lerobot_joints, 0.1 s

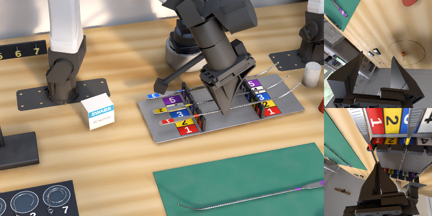R joints 68 2 125 23 96 -32, 232 8 43, 29 42 -86, -94 -6 -35, 3. L joints -8 -24 131 42 86 34, 319 299 106, 52 0 -86, -56 75 -34, 75. Camera 978 -342 785, -71 21 -67, 26 97 3
{"right_j1.pos": 67.6, "right_j2.pos": 1.9, "right_j3.pos": 125.1, "right_j4.pos": 22.6, "right_j5.pos": 96.3, "right_j6.pos": -31.9, "right_grip.pos": 4, "left_j1.pos": -8.1, "left_j2.pos": -24.2, "left_j3.pos": 131.0, "left_j4.pos": 42.3, "left_j5.pos": 85.7, "left_j6.pos": 34.1, "left_grip.pos": 100}

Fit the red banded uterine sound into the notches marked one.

{"right_j1.pos": 66.5, "right_j2.pos": 3.3, "right_j3.pos": 122.8, "right_j4.pos": 25.3, "right_j5.pos": 93.4, "right_j6.pos": -31.5, "right_grip.pos": 0, "left_j1.pos": -8.1, "left_j2.pos": -24.2, "left_j3.pos": 131.0, "left_j4.pos": 42.3, "left_j5.pos": 85.7, "left_j6.pos": 34.1, "left_grip.pos": 100}
